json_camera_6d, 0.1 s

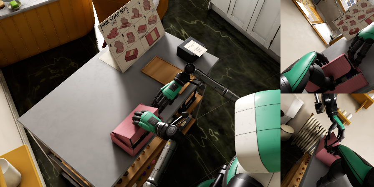R 118 69 1321, -33 73 60, -60 33 -73, 96, tips 15 -12 123, 21 102 125, 4 106 125, -13 107 122, -28 105 102. L 20 128 1211, -26 28 92, 71 71 -2, 47, tips 15 -18 124, 21 -78 125, 4 -82 125, -12 -82 122, -27 -78 109. Base. Camera 1904, -1 -59 -81
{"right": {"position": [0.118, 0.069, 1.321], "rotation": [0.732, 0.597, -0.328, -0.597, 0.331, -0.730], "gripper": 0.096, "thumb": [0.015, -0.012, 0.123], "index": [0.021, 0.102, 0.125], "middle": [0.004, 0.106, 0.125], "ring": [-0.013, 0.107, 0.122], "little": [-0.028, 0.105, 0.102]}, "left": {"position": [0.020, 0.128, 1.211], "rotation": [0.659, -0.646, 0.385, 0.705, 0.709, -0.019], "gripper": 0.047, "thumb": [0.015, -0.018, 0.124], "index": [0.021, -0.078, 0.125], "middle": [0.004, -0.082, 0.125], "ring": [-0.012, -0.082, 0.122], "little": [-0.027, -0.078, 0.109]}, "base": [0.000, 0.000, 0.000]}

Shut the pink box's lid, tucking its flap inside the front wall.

{"right": {"position": [0.119, 0.078, 1.333], "rotation": [0.737, 0.588, -0.334, -0.613, 0.372, -0.698], "gripper": 0.086, "thumb": [0.015, -0.012, 0.123], "index": [0.022, 0.092, 0.128], "middle": [0.004, 0.092, 0.126], "ring": [-0.012, 0.107, 0.121], "little": [-0.028, 0.104, 0.102]}, "left": {"position": [0.021, 0.136, 1.221], "rotation": [0.663, -0.642, 0.384, 0.679, 0.732, 0.053], "gripper": 0.031, "thumb": [0.016, -0.023, 0.124], "index": [0.021, -0.074, 0.125], "middle": [0.004, -0.081, 0.125], "ring": [-0.012, -0.081, 0.122], "little": [-0.028, -0.077, 0.109]}, "base": [0.000, 0.000, 0.000]}
